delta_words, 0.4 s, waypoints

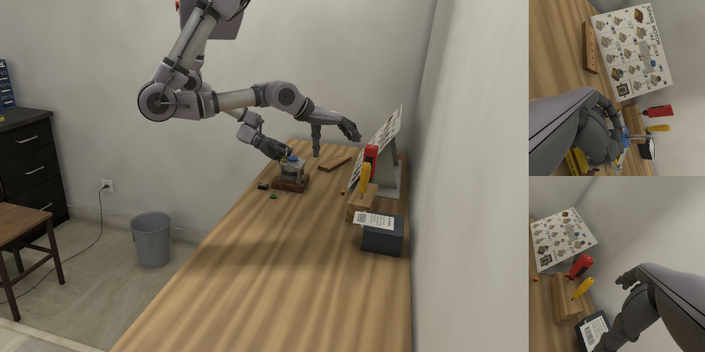R 210 371 1049, 36 93 0, 89 -34 32, 96, tips 15 -12 123, 26 105 124, 5 106 125, -16 106 122, -40 102 103. L 105 538 1423, 37 -7 -93, -84 -46 -30, 0, tips 15 -39 108, 21 -50 110, 5 -44 67, -12 -41 59, -28 -39 53. Base. Camera 658, 1 41 91, 100 -3 0

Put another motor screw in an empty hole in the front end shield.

L down 6 tipleft 1t502497499i500504497m500500500r500500500l500500500 B500500500
